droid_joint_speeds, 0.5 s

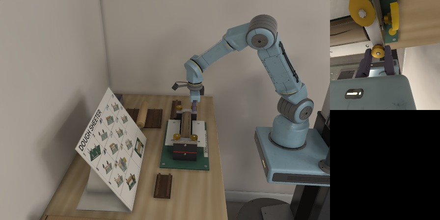R joints -28 30 -48 114 14 57 126, 495 -60 127, 0 1 -100, 3 -100 -1, 29. Torso joints 517. Base. Camera 521 1126 783, 8 -86 -50, -100 -9 -1

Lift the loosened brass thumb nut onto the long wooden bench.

[0.42, -0.12, 0.64, -0.07, -0.40, -0.11, -1.75, 0.74, 0.000, 0.000, 0.000, 0.000]
